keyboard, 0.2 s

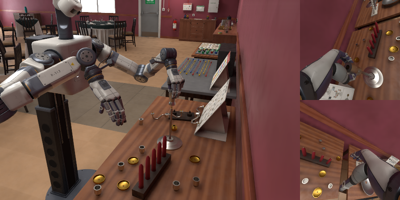R -136 395 757, 0 100 0, 78 0 -62, 96, tips 15 -12 123, 21 106 124, 4 106 125, -13 107 122, -28 104 102. L 128 462 1130, 0 100 0, -36 0 93, 31, tips 15 -22 124, 24 -68 125, 6 -68 125, -10 -43 56, -22 -42 51. Base. Camera 769, 1 40 92, 100 -2 0

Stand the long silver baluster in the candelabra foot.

L> f12 x15
